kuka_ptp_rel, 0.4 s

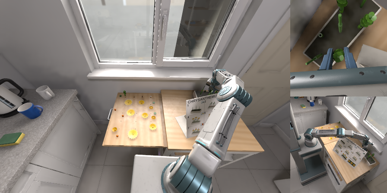R joints 41 65 29 49 -41 54 36, 713 -404 142, 23 -26 -94, -75 -66 0, 25. Torso joints 536. Base. Head 3 46. Camera 4 154 769, 70 3 -72, 5 -100 0

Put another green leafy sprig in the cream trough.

PTP_REL {A1 -0.04, A2 0.30, A3 -0.22, A4 0.23, A5 -0.07, A6 -0.53, A7 0.20}
GRIP(0.0)
